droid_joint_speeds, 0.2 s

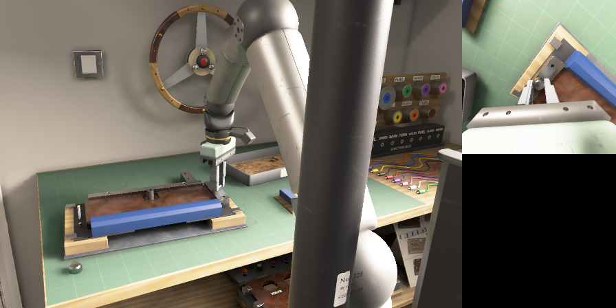R joints -8 30 -17 97 11 54 129, 571 -43 924, 1 0 -100, -61 79 0, 22. Torso joints 468. Base. Camera -287 352 1333, 84 -43 -32, -44 -90 2

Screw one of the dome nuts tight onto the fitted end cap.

[0.04, -0.01, 0.06, 0.00, -0.03, -0.01, -0.22, 0.71, 0.000, 0.000, 0.000, 0.00]
